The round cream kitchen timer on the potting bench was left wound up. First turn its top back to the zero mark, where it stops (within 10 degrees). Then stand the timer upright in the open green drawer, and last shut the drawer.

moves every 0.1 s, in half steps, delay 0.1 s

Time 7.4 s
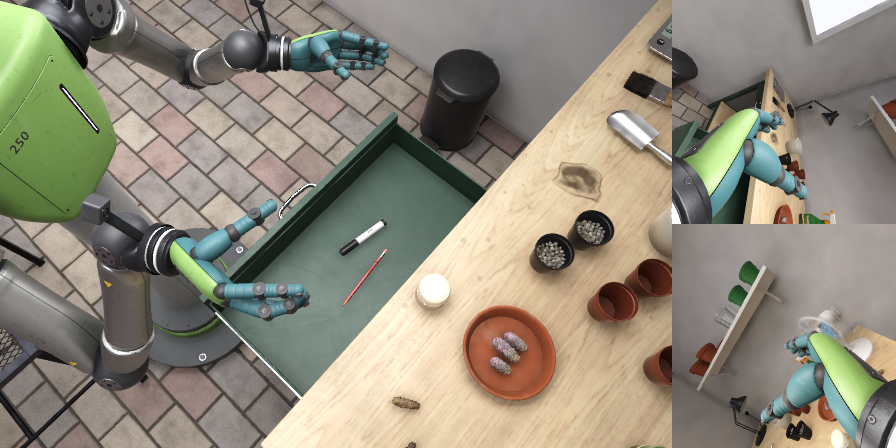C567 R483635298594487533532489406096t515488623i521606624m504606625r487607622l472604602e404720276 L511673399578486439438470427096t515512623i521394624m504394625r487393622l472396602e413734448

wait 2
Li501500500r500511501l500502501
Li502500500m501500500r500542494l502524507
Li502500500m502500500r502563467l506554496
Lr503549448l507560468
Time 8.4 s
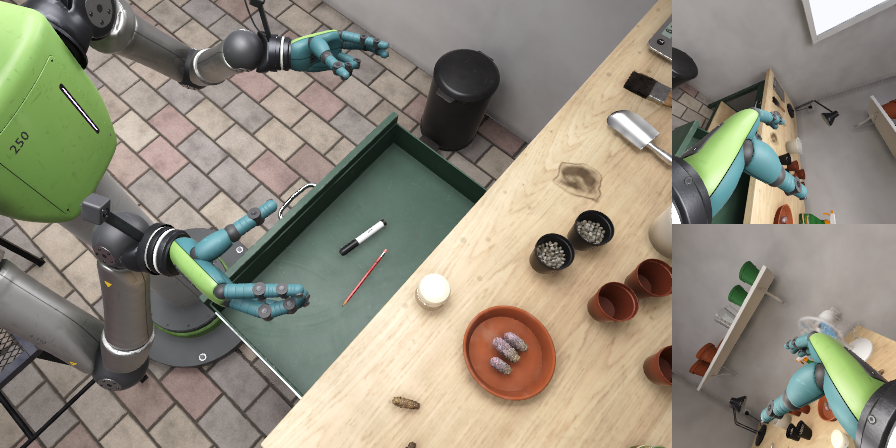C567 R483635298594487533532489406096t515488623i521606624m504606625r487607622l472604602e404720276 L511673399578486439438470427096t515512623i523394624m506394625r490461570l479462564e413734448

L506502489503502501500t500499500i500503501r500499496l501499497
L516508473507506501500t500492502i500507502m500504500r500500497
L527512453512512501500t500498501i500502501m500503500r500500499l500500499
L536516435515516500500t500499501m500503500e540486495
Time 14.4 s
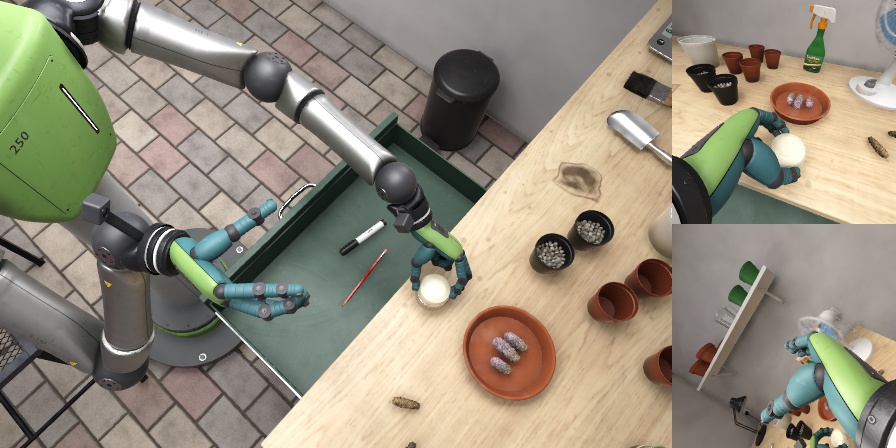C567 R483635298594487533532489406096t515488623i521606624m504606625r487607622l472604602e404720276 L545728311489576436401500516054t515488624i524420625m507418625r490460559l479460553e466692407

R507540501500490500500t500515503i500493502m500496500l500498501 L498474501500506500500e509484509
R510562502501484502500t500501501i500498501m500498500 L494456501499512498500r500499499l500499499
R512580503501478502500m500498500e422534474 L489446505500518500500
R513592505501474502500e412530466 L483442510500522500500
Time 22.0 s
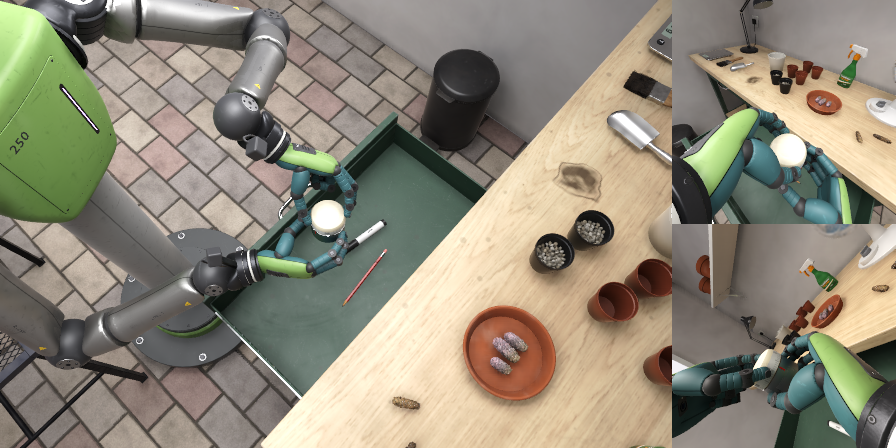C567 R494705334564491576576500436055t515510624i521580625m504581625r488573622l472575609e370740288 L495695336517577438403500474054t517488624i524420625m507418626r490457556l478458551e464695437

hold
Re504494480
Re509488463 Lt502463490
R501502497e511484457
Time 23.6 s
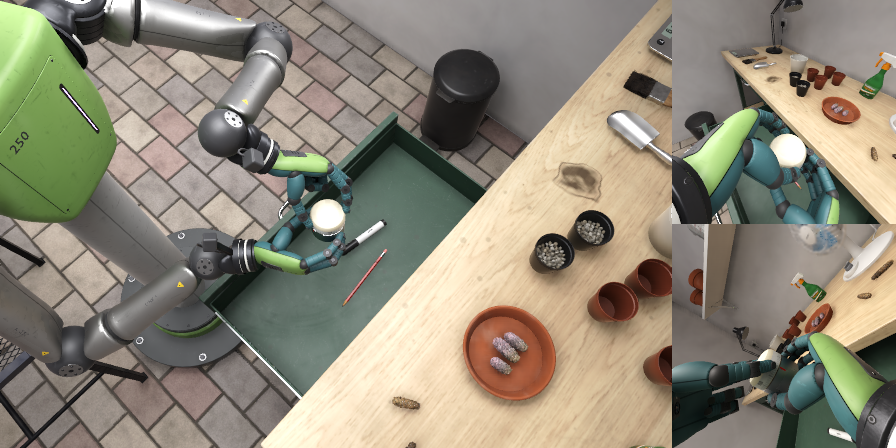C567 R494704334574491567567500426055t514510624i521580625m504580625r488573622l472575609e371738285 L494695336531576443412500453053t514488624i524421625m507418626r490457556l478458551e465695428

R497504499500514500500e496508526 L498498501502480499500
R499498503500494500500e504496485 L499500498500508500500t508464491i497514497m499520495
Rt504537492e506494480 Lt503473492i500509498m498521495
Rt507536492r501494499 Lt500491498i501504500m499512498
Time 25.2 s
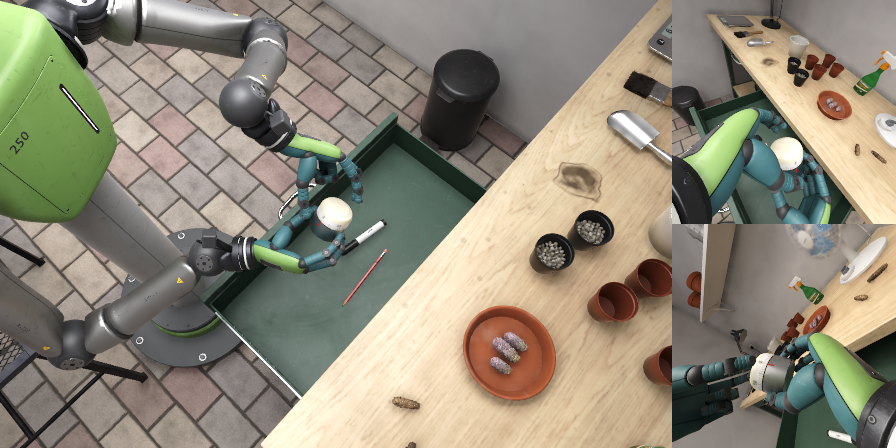C567 R494705334576492565565500424055t517511624i521580625m504580626r487572622l472575609e371739287 L497692339516568429412477459081t515502624i524405625m506405625r490460566l478460558e462699435

L507502510487506510500l501500501e490504527
L508502512487506510500
L507504510489506509500
L507506510490506511500l500501500
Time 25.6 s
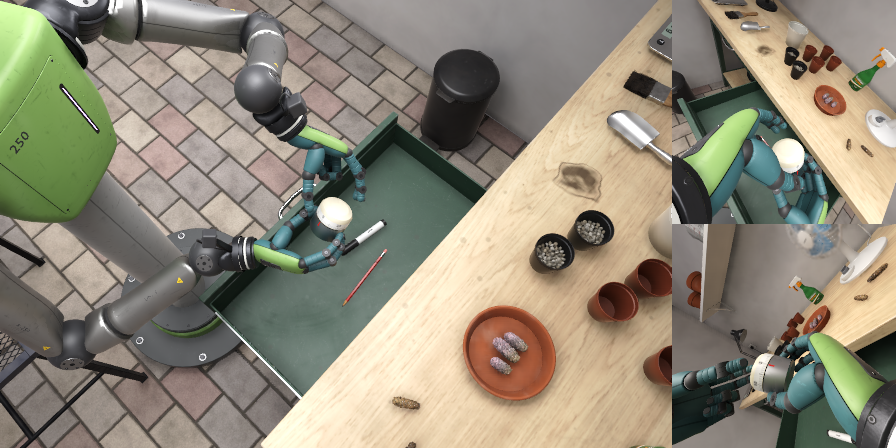C567 R494705334576492565565500424055t516511624i521580625m504581626r487573622l472575609e371739287 L498691341507562422412467465081t515501624i524405625m506405625r490460566l479460559e460700440

L508506512488506512500
L508506512487504510500
L508506512487504510500
L508508512487506510500
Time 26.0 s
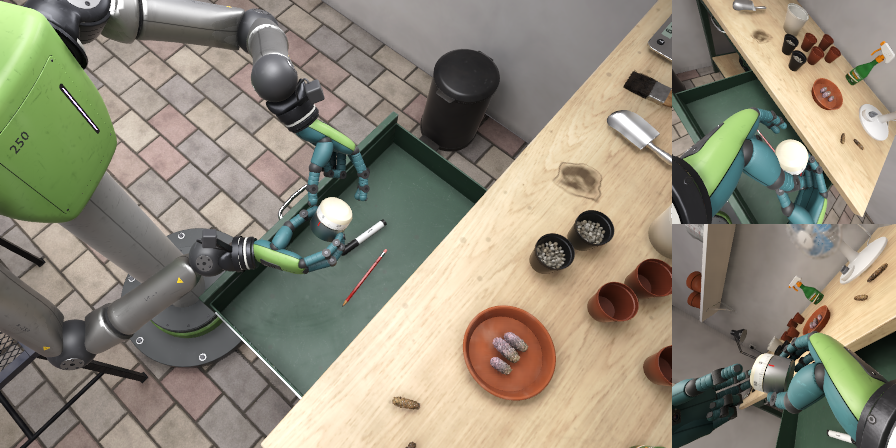C567 R494705334576492565565500424055t516511624i521580625m504581626r487573622l472575609e371739287 L499693343499555417414457472081t515501624i524405625m506405625r490460566l479461559e457702445

L508508514489506509500
Rt501536491i499479496r501497499 L508508512491504509500
L506506508490504507500
L503506507492504506500
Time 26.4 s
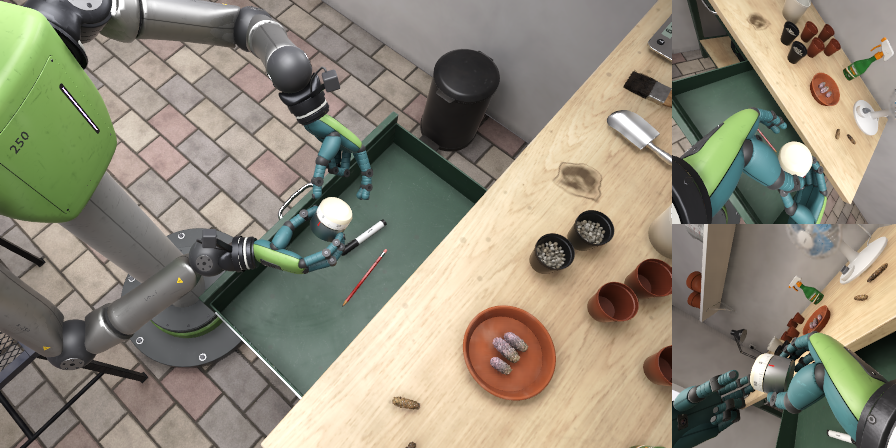C567 R494705334576492565565500424055t515511624i521580625m504581626r487573622l472575609e371739287 L501694345492548412417448479081t515501624i524405625m506405625r490460566l479461559e454704449

L503504507495502504500
hold
hold
L500500500
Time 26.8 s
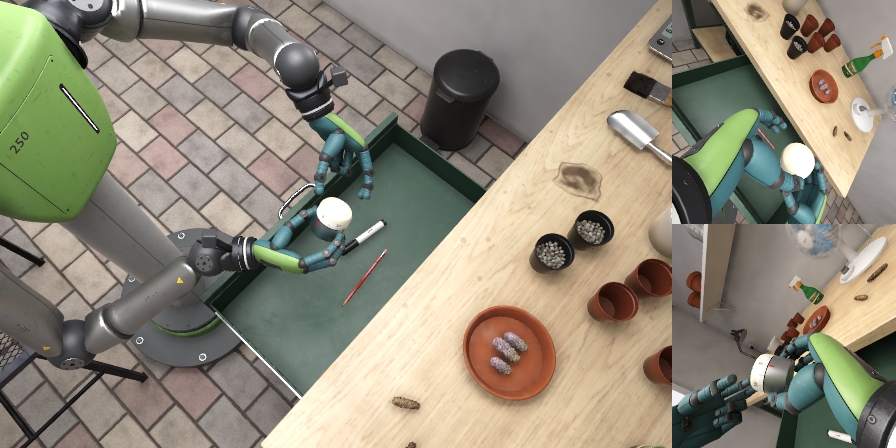C567 R494705334576492565565500424055t514511624i521580625m504581626r487573621l472575609e371739287 L501695346489544411418445483081t515501624i524405625m506405625r490460566l479461559e452705450

hold
L496502491t500499500
L489508476502500499500t500491501i500504501m500504500r500500499
L486512469504500498500t500498500i500502500m500502500r500500501
L487512471504500498500t500494500i500503500m500503500r500500499
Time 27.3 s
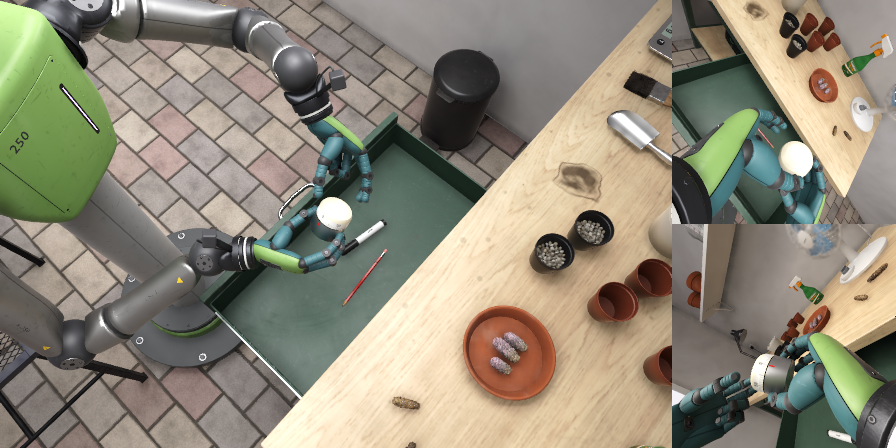C567 R494705334576492565565500424055t514511624i521580625m504581626r487573621l472575609e371739287 L500695344489544411418445483078t515499625i524406626m506406625r490460566l479461559e453706448

L493512479t500485500i500508500m500508500r500500497l500499498
L496510486t500499500i500500499m500502500r500499500l500499500
L497506493t500507500i500497500m500498500r500500501l500500501
Lt500510499i500496500r500500502
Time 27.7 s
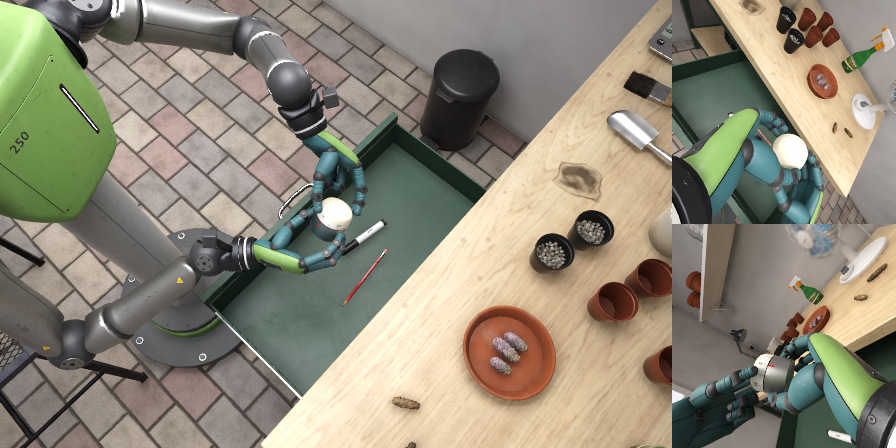C567 R494705334576492565565500424055t514511624i521580625m504581626r487573621l472575609e371739287 L498698339489546412418446482063t515490625i524413626m506412625r490460564l478461558e453707445

Lt500505499
Lt500501500
Lt500499500
Rt503537492m501486496r501496499 Lt500495500i500504500m500505500
hold
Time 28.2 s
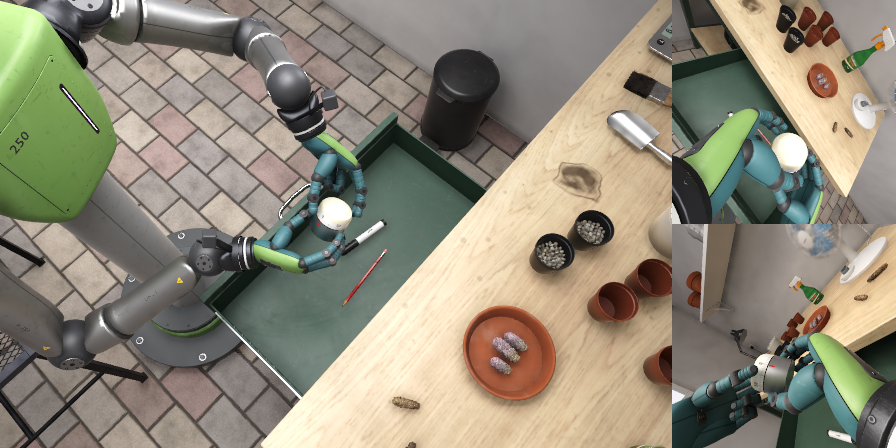C567 R494705334576492565565500424055t514511624i521580625m504581626r487573621l472575609e371739287 L498698339489546412418446482074t515498625i524409626m506408625r490460566l478461560e453707444

Lt500495500i500504500m500505500
Lt500495500i500504500m500505500
Lt500495500i500504500m500505500
Lt500496500i500504500m500505500
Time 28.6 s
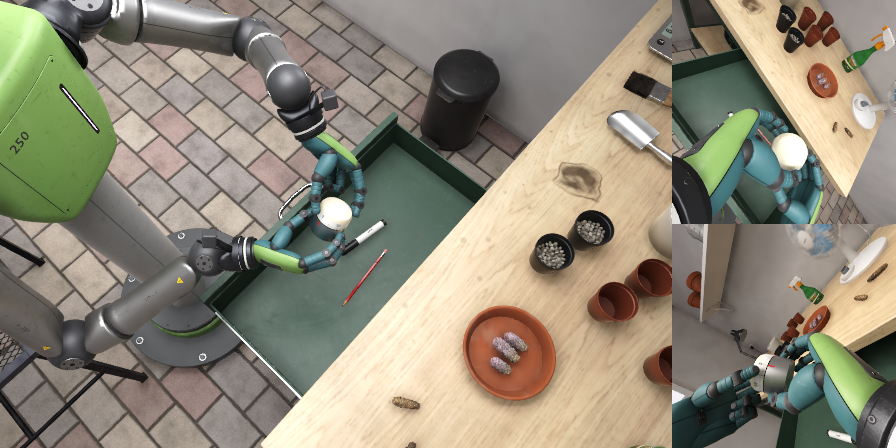C567 R494705334576492565565500424055t514510624i521580625m504580626r487572621l472575609e371739287 L498698339489546412418446482061t515492624i524414626m506416625r490460566l478461560e453707445

Lt500501500i500504500m500505500
Lt500501500i500504500m500500499
Lt500499500i500499500m500501500
Lt501485499i500505500m500506499r500500499l501500499
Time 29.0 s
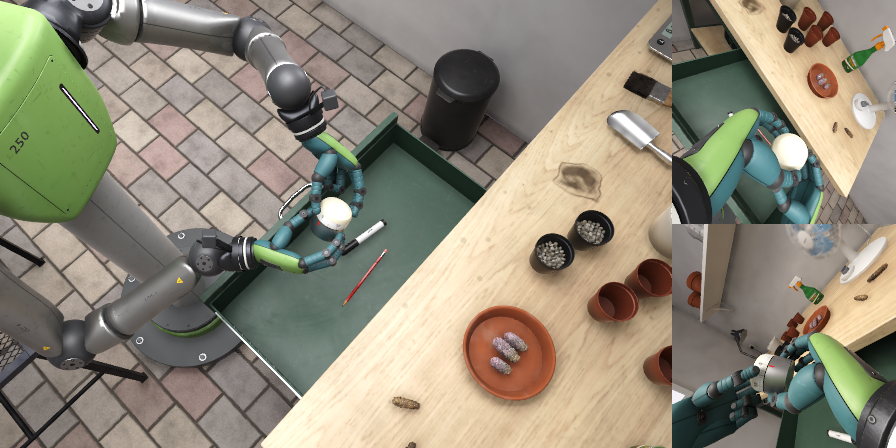C567 R493705334576491565565500424055t514510624i521580625m504580626r487572621l472575609e371739287 L498698339489546412418446482059t515492624i524418626m506418625r490460566l478461560e453707445

Lt502471496i499512499m500513498r500500497l501500497
Lt503463492i498518497m499518495
Li498518497r500500497l501500497
Lt503463491i498520496m500520494r500500497
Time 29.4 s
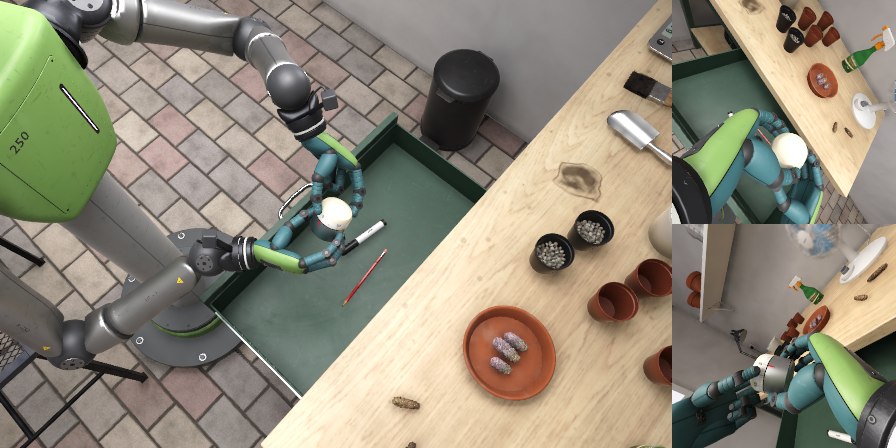C567 R494705334576492565565500424055t515510624i521580625m504580626r487572621l472575609e371739287 L498698339489546412418446482054t515488624i524419626m506419625r490460563l479461557e453707445

Lm500520495r500500497l501499498
Li499519497r500500497l500500498
hold
Rt502519498i500490499m500493499r500498500 Lr500499497l500500498
R499498498t501500500i500499500m500499500r500499500
Rt500499500i500501500m500501500r500501500l500501500
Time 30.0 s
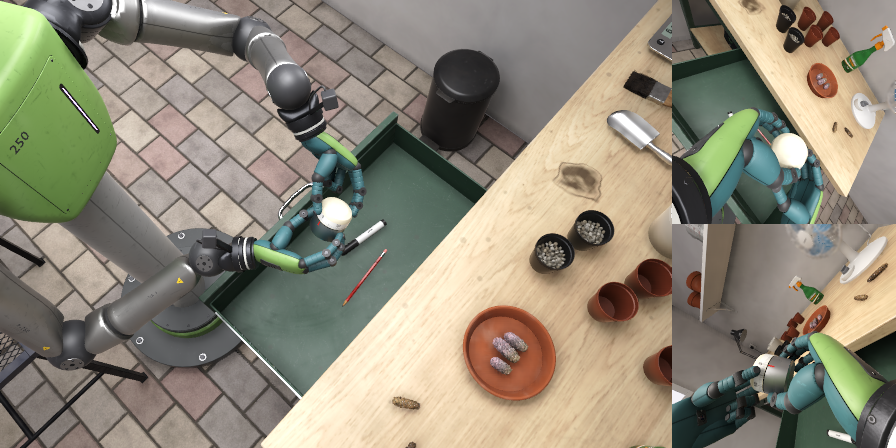C567 R494705334576492565565500424056t515510624i521580625m504581626r487572621l472575609e371739287 L498698339489546412418446482054t515489625i524419625m506419625r490459558l479461553e453707445

Rt500499500i500502500m500502500r500502500l500502500 Lm500519495r499499498l500499499
R490500493t500499500i500502500m500502500r500503500l500503500
R477500480t500498500i500503500m500503500r500504500l500504500
R463500462500502500500t500494500i500508500m500507500r501514500l500512500e461498472 Lr500498499l500499499
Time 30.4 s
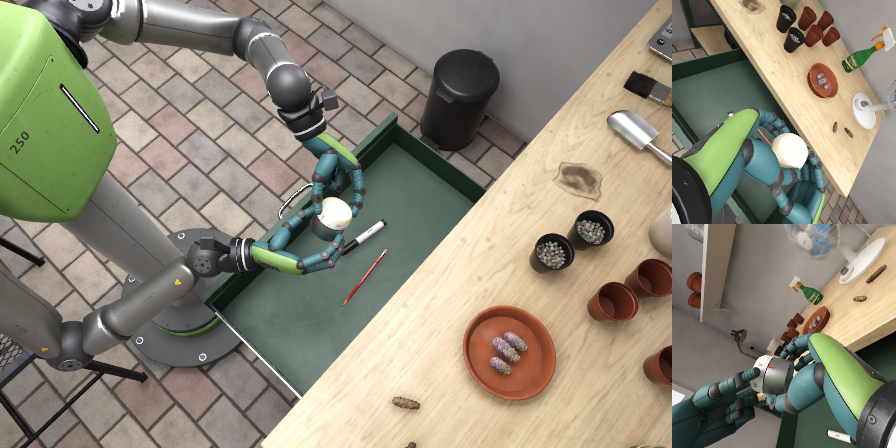C567 R492704333576491565565500424061t515507624i521582625m504583626r487575621l472578609e370739286 L498698339489546412418446482054t515489625i524419625m506419625r490458556l479460552e453707445

R453498447500508500500t500491500i500513500m500512500r500517501l501513499e445498470
R448496434500514500500t500488500i500515500m500515499r500518500l501513497e435500477 L499502494502502499500
R447494423500520500500t500488499i500511500m500515499r500514500l500513494e432500487 L496506482505502496500
R455492415500524500500m500508499r500510500l499511495e439498491 L491512467505504491500
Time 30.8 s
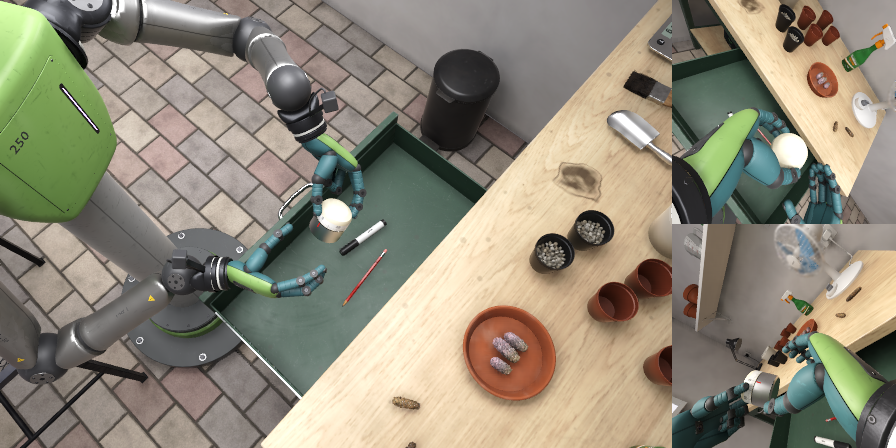C567 R482704320580492559559500419088t515495625i521599626m504598626r487595622l473593608e359739281 L498699338489547412417447482054t515489625i524419625m506419625r490457556l478459551e453707444

R463488409501526497500i500503500r500507500l499507497e449496490 L485520452506506489500
R473486407501524497500l499504498e461494487 L483532439509508487500
R481484405500522500500e475492483 L481542430512510483500
R490482410500522500500e487492482 L478554424514512478500
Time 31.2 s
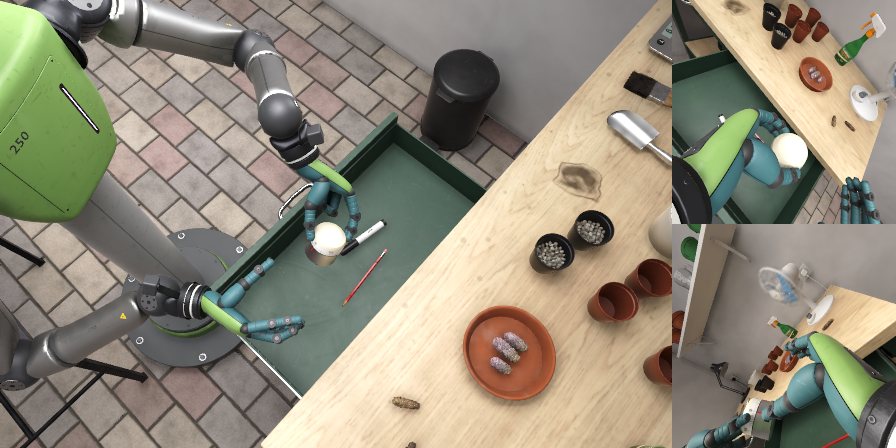C567 R475701300590491544544500410096t515490623i521602626m504603625r487604622l472602603e348738278 L495705327489553416412456483054t515489625i524419625m506419625r490457556l478459551e455709437

R498482424500518500500 L479566426515512475500
R503486439500514500500 L482576431514512478500e494518454
R503490454500510500500 L481584438514512478500e491518460
R503494472502508499500 L483590448516512477500e486520465
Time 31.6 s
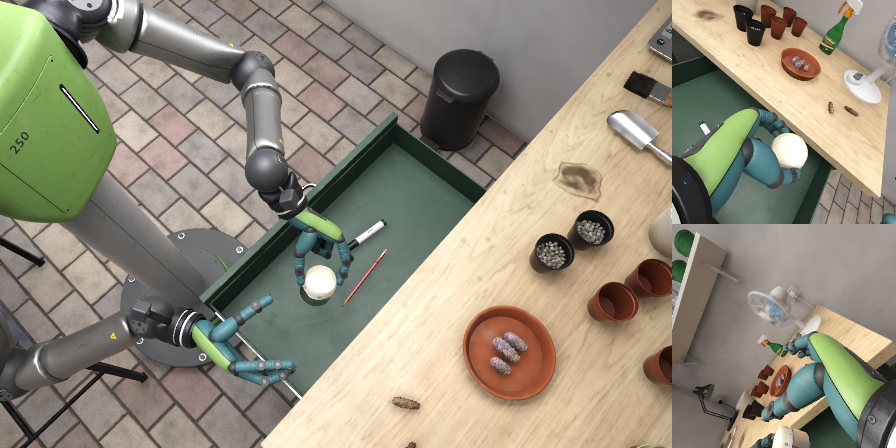C567 R474698284594491532533499405096t515490623i521601626m504603625r487604622l472603603e346736273 L490720312491564423404473488054t515489625i524419625m506419625r490457556l478459551e454712426

L486596456516512477500e482524471
L490598465514512478500e480524476
L490602474512510479500e477524480
R500500500 L493596481511508482500
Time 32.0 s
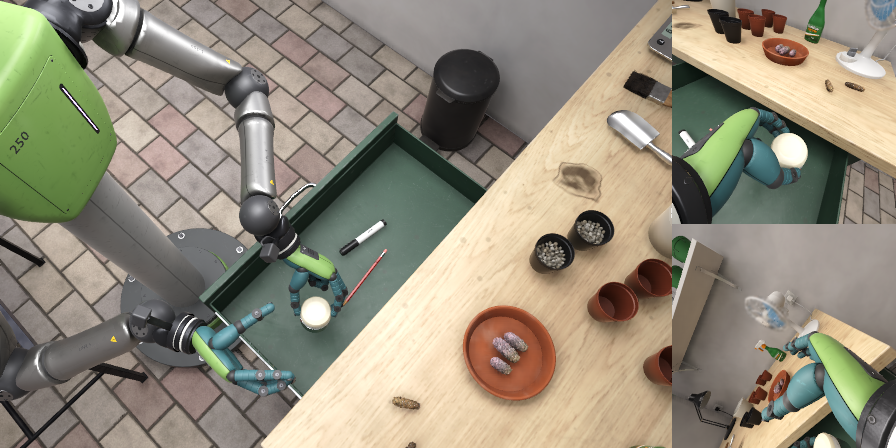C567 R475697281595491530530500405096t515490623i521601626m504603625r487604622l472603603e347736273 L488742303496573432401491496054t515489625i524419625m506419625r490457556l478459551e450717419

L494586487509508487500
L497574495506504493500
L499560498501502497500
L500544500e489508496
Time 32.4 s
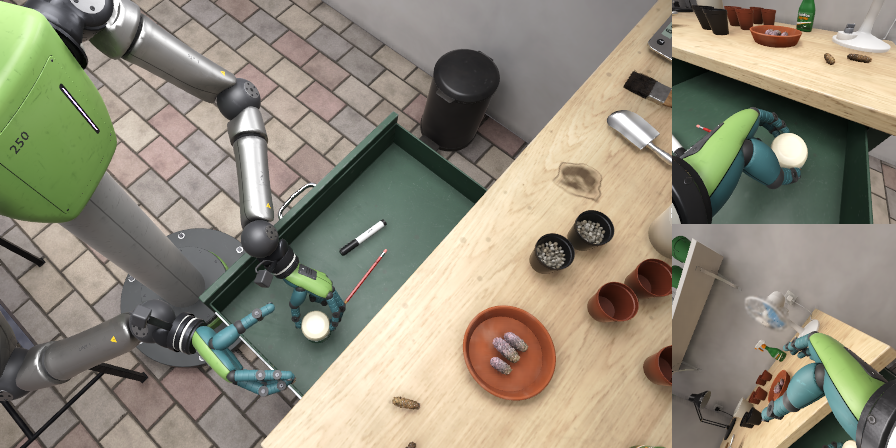C567 R475697281595491530530500405096t515490623i521601626m504603625r487604622l472603603e347736273 L487760300500577436400500500054t515489625i524419625m506419625r490457556l478459551e445722416

L500528500e497504497
L500516500
hold
L500500500
